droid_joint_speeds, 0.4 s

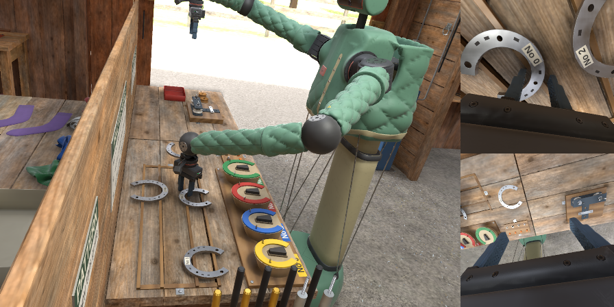R joints 111 51 -95 104 -75 98 -127, 755 -270 1370, 0 0 -100, 0 -100 0, 110. L joints 77 48 -103 92 -101 67 -90, 794 308 863, 0 0 -100, 67 -74 0, 40. Torso joints 826. Base. Camera 977 1530 1664, -24 -86 -44, -97 19 15

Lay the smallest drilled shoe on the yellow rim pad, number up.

[0.00, 0.00, 0.00, 0.00, 0.00, 0.00, 0.00, 0.00, 0.00, 0.00, 0.00, 0.00, 0.00, 0.00, 0.00, 1.00, 0.000, 0.000, 0.000, 0.000]
